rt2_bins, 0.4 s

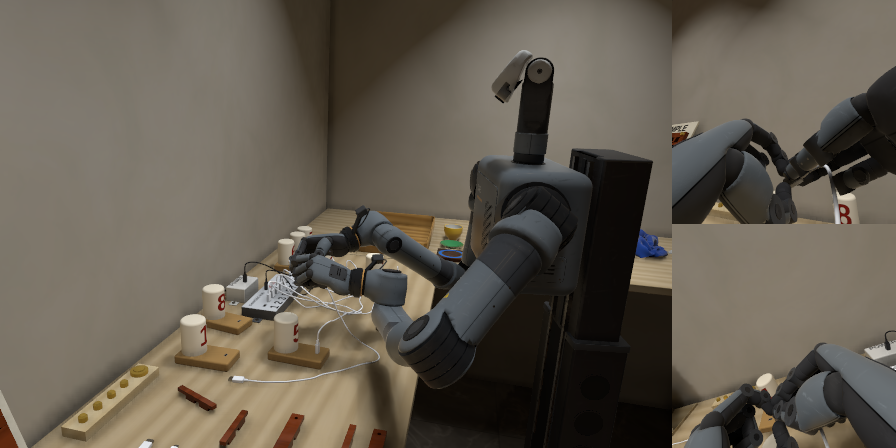R 531 -13 196, 35 81 -47, 92 -38 3, 0, tips 17 43 123, 24 52 125, 6 58 125, -13 41 63. L 539 6 180, 80 -38 -47, -60 -41 -69, 1, tips 17 -33 107, 25 -55 109, 6 -45 64, -14 -43 56. Base. Camera 357 1090 607, 8 -96 -26, -100 -9 3

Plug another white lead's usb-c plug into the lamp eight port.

0 128 128 128 128 128 128 255 128 128 128 128 128 128 128 128 128 128 128 126 127 129 128 128 128 128 255 128 128 128 128 128 128 128 128 128 128 128 128 128 128 128
